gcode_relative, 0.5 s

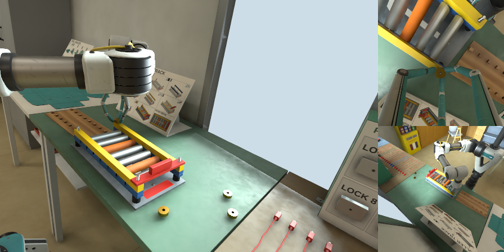R 523 0 85, 0 0 -100, -26 96 0, 23, tips 0 -20 198, 16 7 198, -12 10 198. Base. Camera 195 -814 453, 62 68 -38, 77 -61 16

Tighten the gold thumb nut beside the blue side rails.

G91 G1 X-0.2 Y0.1 Z3.4 A0.0 B0.0 C0.0 S24.2
M100 (thumb) 0.0 -8.6 2.4
M100 (index) 14.4 3.8 4.1
M100 (middle) -9.3 10.5 4.1
